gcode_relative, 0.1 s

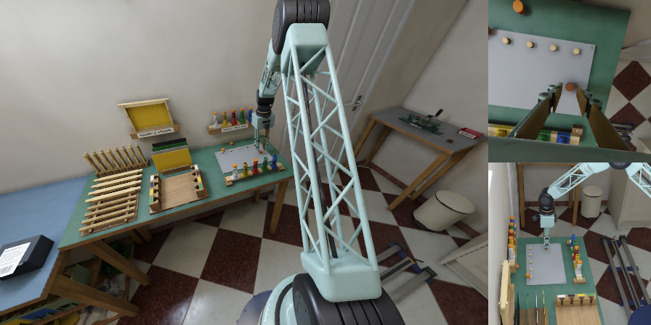R 868 -266 58, 0 -1 -100, 1 -100 1, 40. Camera 58 179 710, 70 -28 -66, -37 -93 0

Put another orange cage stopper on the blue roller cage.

G91 G1 X0.8 Y-0.3 Z-5.5
